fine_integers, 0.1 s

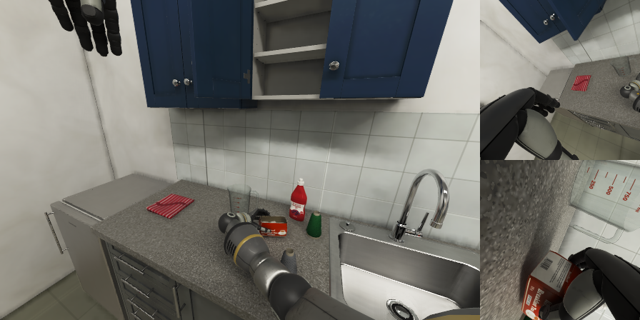R 669 -439 903, -45 -79 -40, 87 -50 0, 49, tips 15 10 105, 17 72 106, 3 72 105, -11 70 102, -23 69 91. L 432 -24 1458, 0 0 -100, -100 0 0, 81, tips 13 10 103, 18 -89 104, 3 -89 105, -11 -90 102, -24 -88 86. Camera 192 -45 1391, 83 -46 -31, -48 -88 0
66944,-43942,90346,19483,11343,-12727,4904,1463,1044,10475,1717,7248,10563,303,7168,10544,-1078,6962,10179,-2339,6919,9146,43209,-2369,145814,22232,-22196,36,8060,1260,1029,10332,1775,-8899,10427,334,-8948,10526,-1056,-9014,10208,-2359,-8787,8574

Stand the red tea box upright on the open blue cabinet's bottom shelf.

66785,-43365,94128,19484,11325,-12712,3426,1380,3266,10054,1744,6511,10541,344,5989,10339,-1054,6671,10188,-2324,7016,9185,43164,-2352,145838,22234,-22199,44,8060,1260,1029,10332,1775,-8898,10427,334,-8947,10526,-1056,-9014,10208,-2359,-8787,8575
